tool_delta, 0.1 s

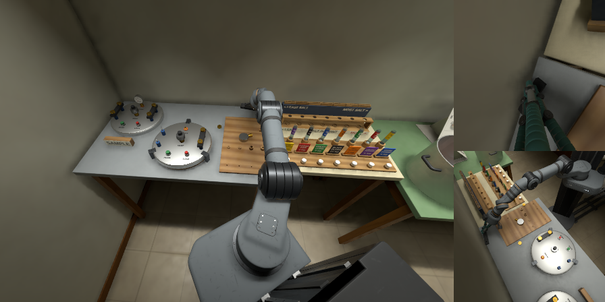R 196 724 976, 9 70 71, 82 35 -45, 3. Base. Head -28 51. Camera 756, 0 78 63, 100 0 0

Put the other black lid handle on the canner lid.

R488503495498496500503 B500500500
